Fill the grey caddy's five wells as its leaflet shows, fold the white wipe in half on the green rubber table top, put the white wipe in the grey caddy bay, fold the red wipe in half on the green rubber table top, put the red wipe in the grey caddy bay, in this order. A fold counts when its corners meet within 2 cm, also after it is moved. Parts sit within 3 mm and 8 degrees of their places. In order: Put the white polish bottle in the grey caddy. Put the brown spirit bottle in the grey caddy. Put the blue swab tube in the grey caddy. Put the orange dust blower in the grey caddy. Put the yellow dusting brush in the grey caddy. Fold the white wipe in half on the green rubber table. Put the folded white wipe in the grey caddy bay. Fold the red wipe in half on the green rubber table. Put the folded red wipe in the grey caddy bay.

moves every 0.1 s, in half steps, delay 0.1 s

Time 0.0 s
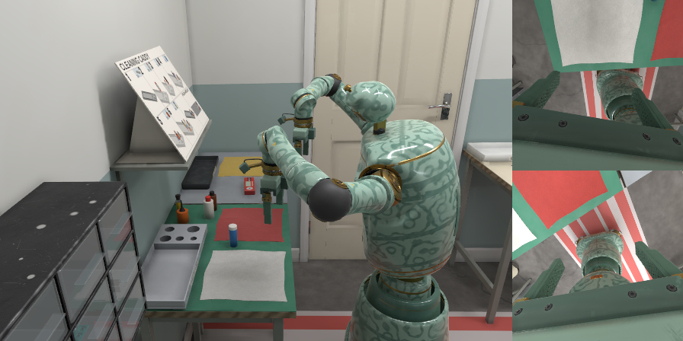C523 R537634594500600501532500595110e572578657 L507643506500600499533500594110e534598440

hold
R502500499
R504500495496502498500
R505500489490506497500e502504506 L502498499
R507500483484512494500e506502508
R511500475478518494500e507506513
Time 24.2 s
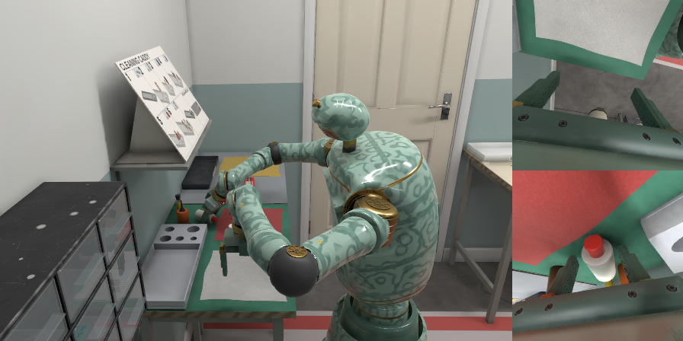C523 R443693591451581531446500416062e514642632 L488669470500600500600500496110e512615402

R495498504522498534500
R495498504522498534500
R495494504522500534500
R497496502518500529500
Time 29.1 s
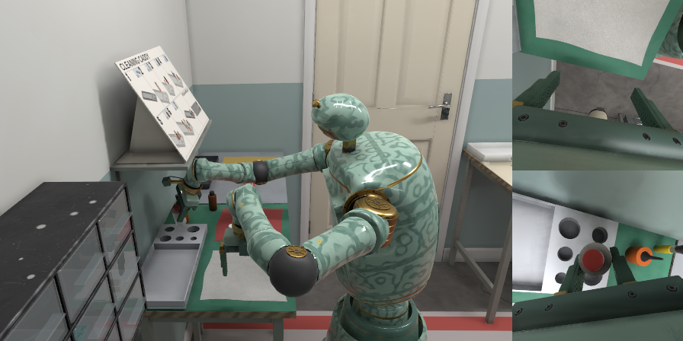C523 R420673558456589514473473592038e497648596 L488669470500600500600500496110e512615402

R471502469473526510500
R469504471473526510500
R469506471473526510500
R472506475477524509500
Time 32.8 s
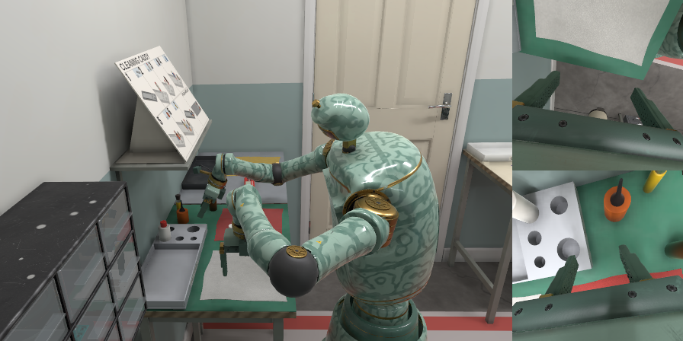C523 R444679583453588502504500600064e518660627 L488669470500600500600500496110e512615402

R560506587499500496500
R557506590501500494500
R546506595500500493500
R531506594
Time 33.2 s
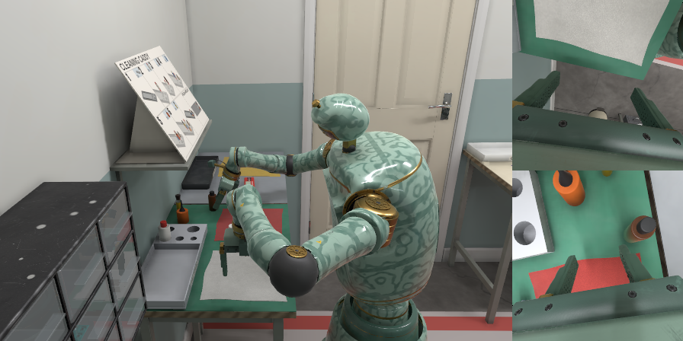C523 R455680604456590501504500600064e534657641 L488669470500600500600500496110e512615402

R517506579499500496500
R506504557
R501502532
hold
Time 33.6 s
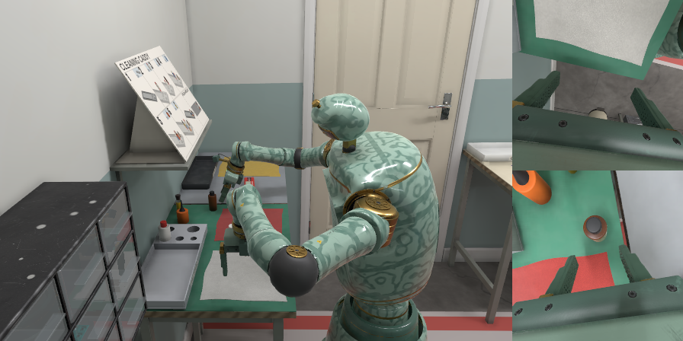C523 R456681615458591501504501600064e541653646 L488669470500600500600500496110e512615402

hold
hold
R484506499
R467514502
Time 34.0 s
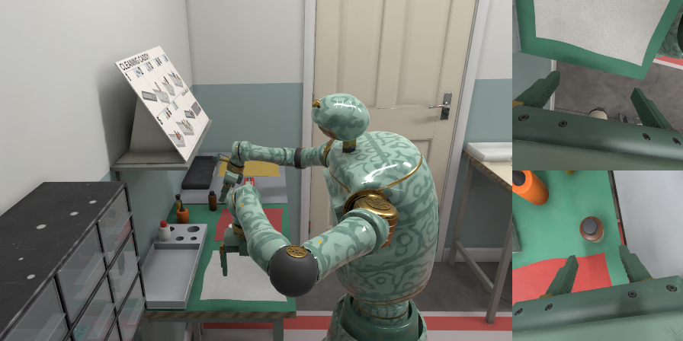C523 R455682615458591501504500600064e540654646 L488669470500600500600500496110e512615402

R455520503
R451522503
R455518503
R464516501
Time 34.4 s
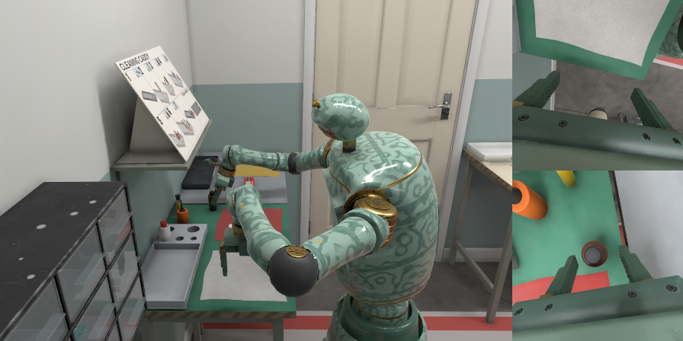C523 R445686615458591501504501600064e533658640 L488669470500600500600500496110e512615402

R478508501
hold
hold
hold
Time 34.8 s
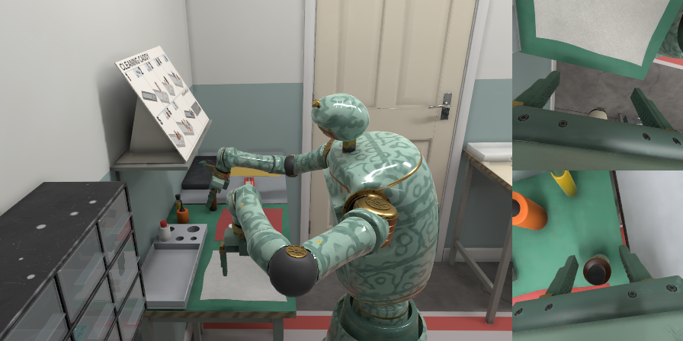C523 R443688615458591501504500600064e532659639 L488669470500600500600500496110e512615402

R501498502500500500464
hold
hold
R502500499
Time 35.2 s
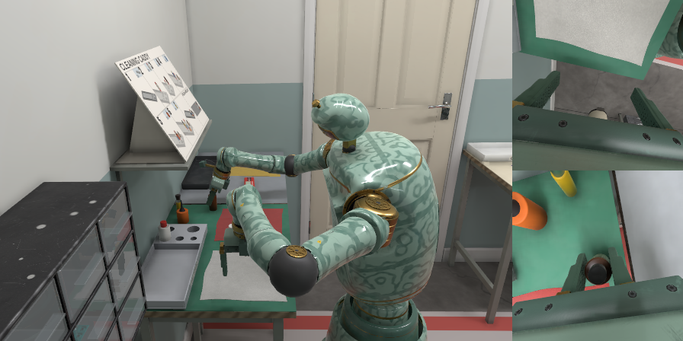C523 R443688616458591501504500600033e532659639 L488669470500600500600500496110e512615402

R502488499
R502470499500500500494
R496450491
R487444472
R477454448e452492468
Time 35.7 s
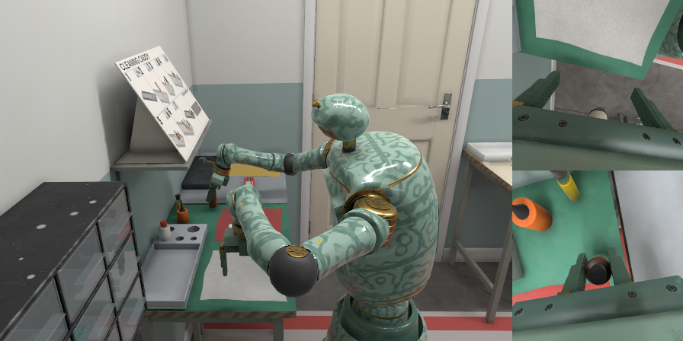C523 R442681614458591501504500600032e528655638 L488669470500600500600500496110e512615402

R467476427
R461492412
R460498410
R459498412
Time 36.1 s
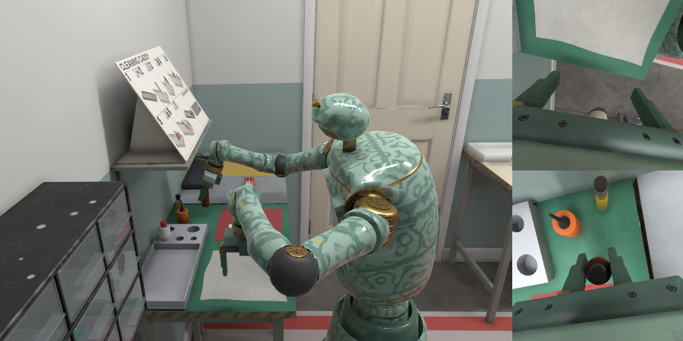C523 R435676598459591501504500600032e516656627 L488669470500600500600500496110e512615402

R459498412500500503500
R452498416
R443500420
R436500428
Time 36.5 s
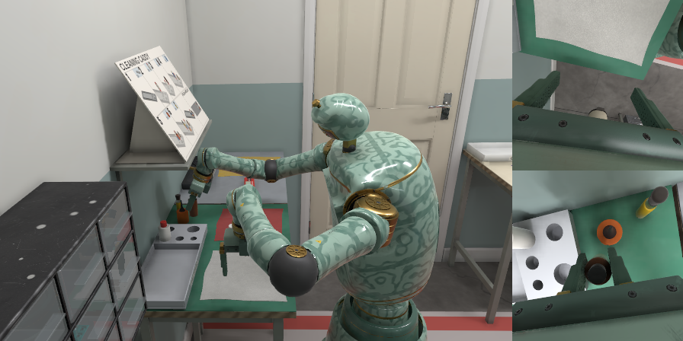C523 R425676580458591502504500600032e505654612 L488669470500600500600500496110e512615402

R430502434
R437500444
R452500458
R471498477
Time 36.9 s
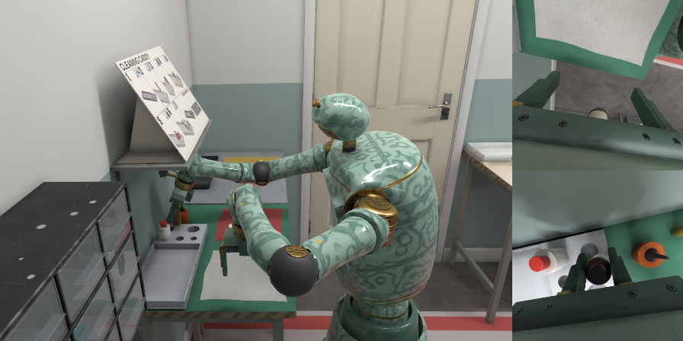C523 R411677566458591502504500600032e497648596 L488669470500600500600500496110e512615402

hold
hold
hold
hold
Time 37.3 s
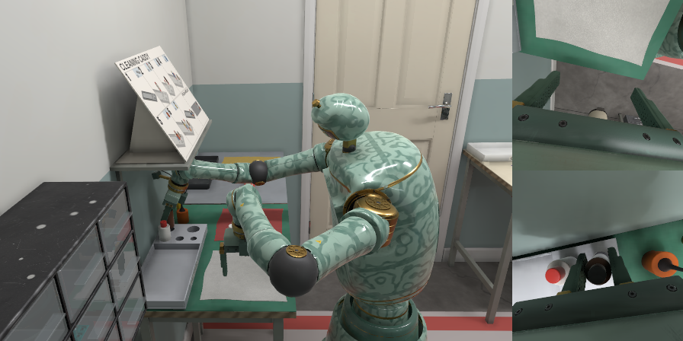C523 R409677565458591502504500600032e496647594 L488669470500600500600500496110e512615402

R499510498
R497522500
R497528500
R500528500
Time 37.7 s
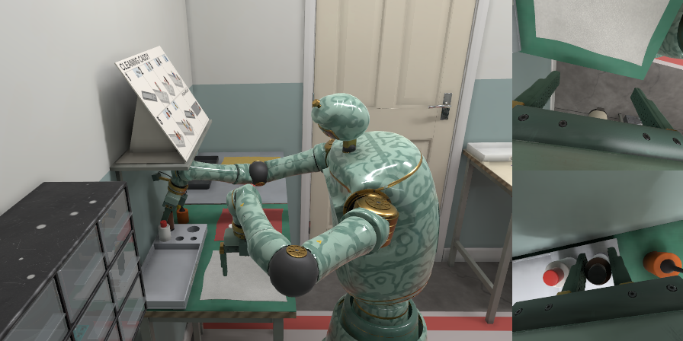C523 R409680564458591501503500600032e496648593 L488669470500600500600500496110e512615402

R502526499
R503524500
R501516502
hold
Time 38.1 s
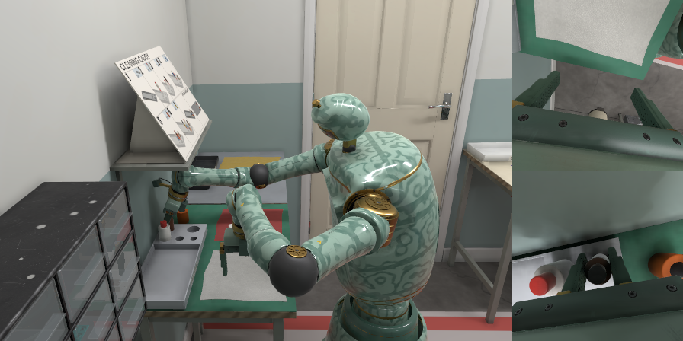C523 R409686565458591502503500600032e497650593 L488669470500600500600500496110e512615402

hold
R502500499500500500518
hold
hold
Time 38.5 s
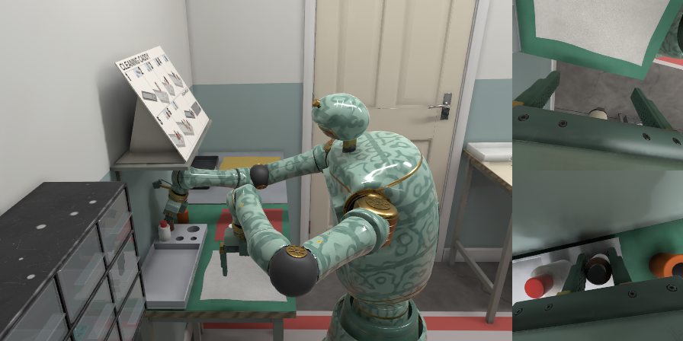C523 R409686564458591502503500600050e497650593 L488669470500600500600500496110e512615402

hold
R503494500
R518480502
R538466498
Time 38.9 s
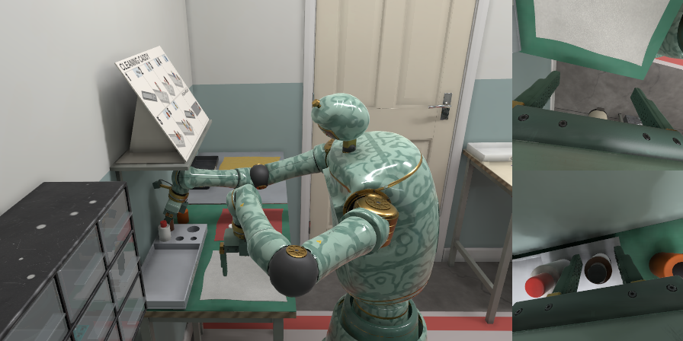C523 R410685564458591501504500600050e497651594 L488669470500600500600500496110e512615402

R563458492
R581458486
R594466477
R604478470
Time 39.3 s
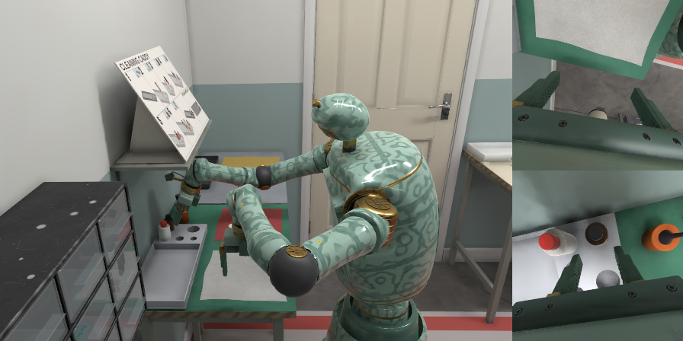C523 R425676562457590501504500600050e502656602 L488669470500600500600500496110e512615402

R608486464
R609486463
R608484464
R608484464
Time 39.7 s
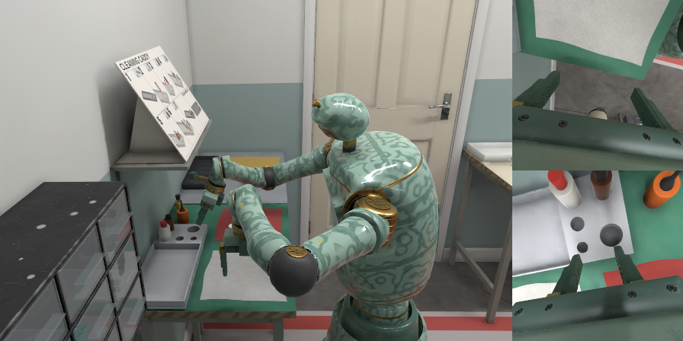C523 R448673554457590501504500600050e505658609 L488669470500600500600500496110e512615402

R610488465500500500500e491444539
R610496468
R605518474
R597536477499502496500
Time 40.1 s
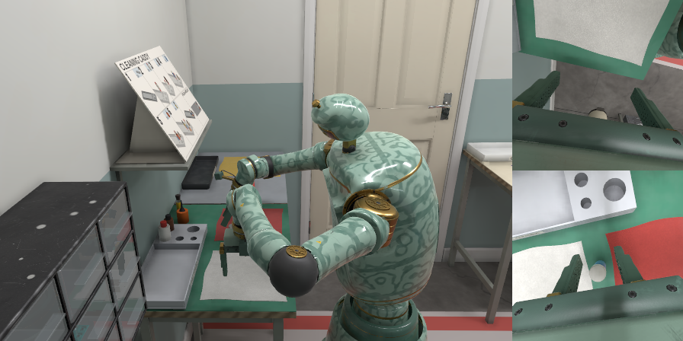C523 R470673548456590502504500600050e504648615 L488669470500600500600500496110e512615402

R574544483e500492503
R550538491e504502502
R526524496e504506502
hold
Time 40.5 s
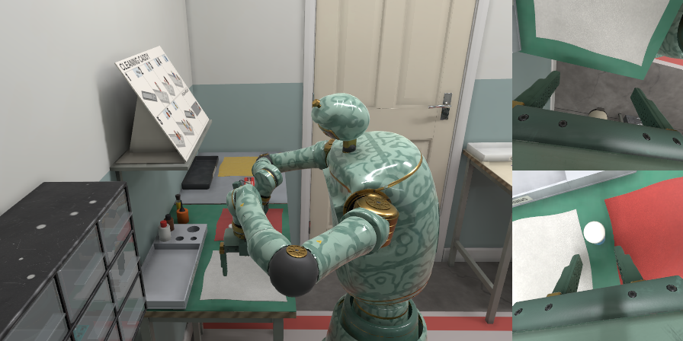C523 R481681545457590502505500600050e504648615 L488669470500600500600500496110e512615402

hold
hold
R487508502500500500508
R469516505
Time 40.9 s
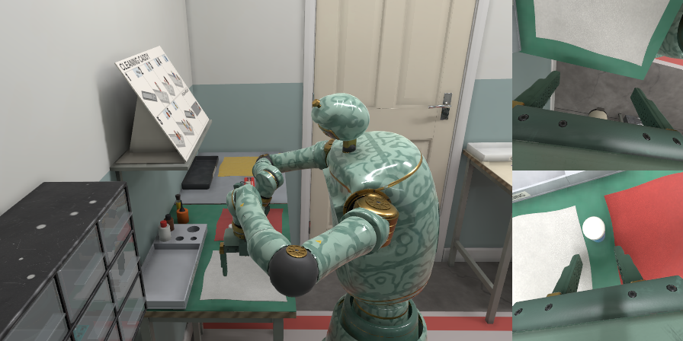C523 R480682545458591502505500600058e505649615 L488669470500600500600500496110e512615402

R460520506
R456520507
R460520506
R467516506
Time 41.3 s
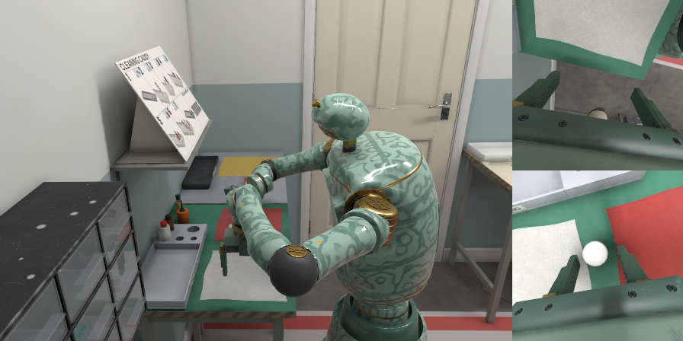C523 R471686547458591502505500600058e507655615 L488669470500600500600500496110e512615402

R480508502
hold
hold
R503498500
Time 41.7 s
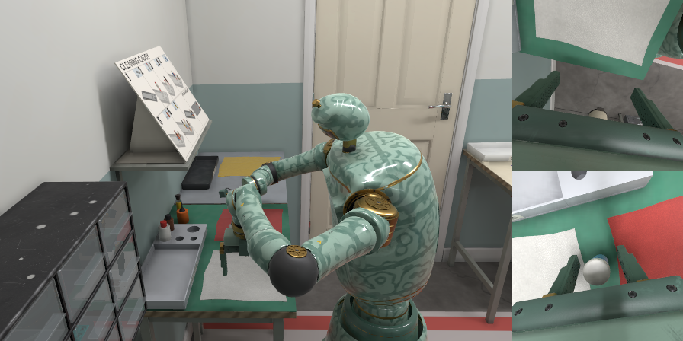C523 R468687547458591502505500600058e508656615 L488669470500600500600500496110e512615402

R503498500500500500464
hold
hold
R500500500
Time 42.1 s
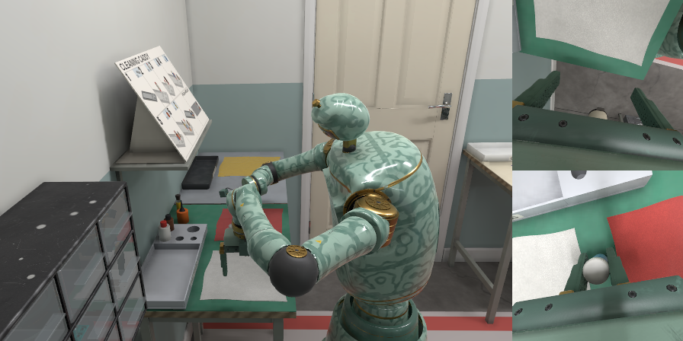C523 R469687547458591502505500600028e508656615 L488669470500600500600500496110e512615402

R500496500
R500476500500500500493e493490497
R493456500500500500504
R468446501
R440450502
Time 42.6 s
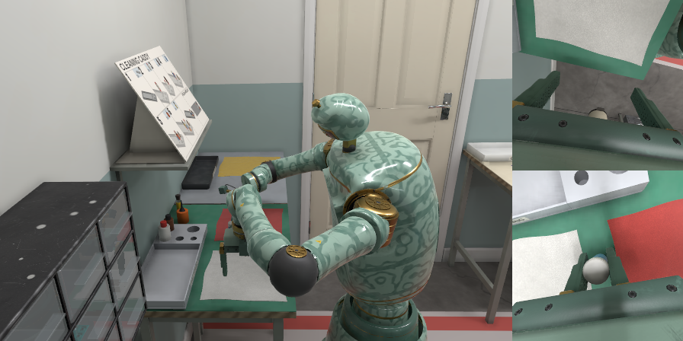C523 R467681547458591502505500600028e505652614 L488669470500600500600500496110e512615402

R415470502
R399490504e487512465
R393500506e488518457
R393502506
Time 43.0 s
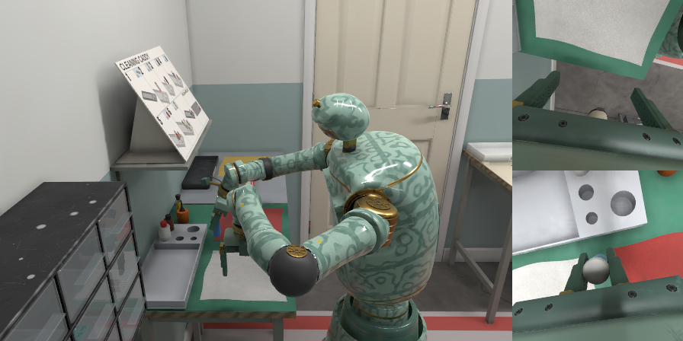C523 R449676548459591502505500600028e501651607 L488669470500600500600500496110e512615402

R395500504
R399500504
R418500502
R442500502
